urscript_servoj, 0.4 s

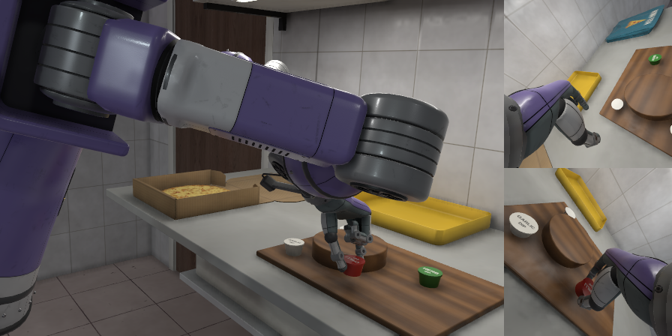R joints 101 34 -99 115 29 -83 69, 500 -84 59, 8 -30 -95, 97 26 0, 21, tips 15 22 124, 15 71 126, 7 45 62, -10 43 56. L joints 110 53 -84 99 68 -57 30, 592 191 170, 0 0 -100, -94 34 0, 35, tips 15 -12 124, 15 -81 126, 6 -43 75, -10 -40 66. Torso joints 424. Base. Camera 6 -700 381, 42 88 -21, 90 -43 3
servoj([1.7632, 0.5991, -1.7274, 2.0140, 0.5113, -1.4483, 1.2081]) # right
rq_move(199) # right
set_thumb([0.015, 0.022, 0.124]) # right
set_index([0.015, 0.071, 0.126]) # right
set_middle([0.007, 0.045, 0.062]) # right
set_ring([-0.010, 0.043, 0.056]) # right
servoj([1.9129, 0.9294, -1.4733, 1.7224, 1.1898, -1.0003, 0.5281]) # left
rq_move(163) # left
set_thumb([0.015, -0.012, 0.124]) # left
set_index([0.015, -0.081, 0.126]) # left
set_middle([0.006, -0.043, 0.075]) # left
set_ring([-0.010, -0.040, 0.066]) # left
set_torso([0.424])
set_base([0.000, 0.000, 0.0000])

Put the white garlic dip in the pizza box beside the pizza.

servoj([1.8849, 0.7394, -1.6769, 2.1221, 0.6466, -1.4419, 1.0979]) # right
rq_move(240) # right
set_thumb([0.015, 0.033, 0.122]) # right
set_index([0.016, 0.059, 0.123]) # right
set_ring([-0.010, 0.042, 0.056]) # right
servoj([1.9138, 0.9273, -1.4768, 1.7503, 1.1533, -1.0186, 0.5801]) # left
set_middle([0.006, -0.044, 0.074]) # left
set_torso([0.423])
set_base([0.000, 0.000, 0.0001])
